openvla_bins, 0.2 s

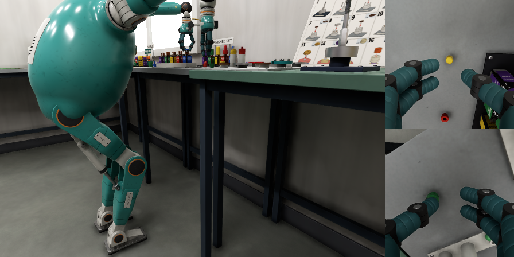R 64 -334 1016, 1 96 28, -18 -27 94, 24, tips 0 -21 145, 12 20 147, -12 20 147. L -36 -510 1464, 2 96 28, 81 -18 56, 24, tips 0 22 146, 12 -20 146, -12 -20 146. Base. Camera 883, -2 -96 -28

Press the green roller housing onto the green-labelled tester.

138 141 118 128 128 128 48 128 128 128 128 128 128 128 128 128 128 128 128 128 128 128 49 128 128 128 128 128 128 128 128 128 128 128 128
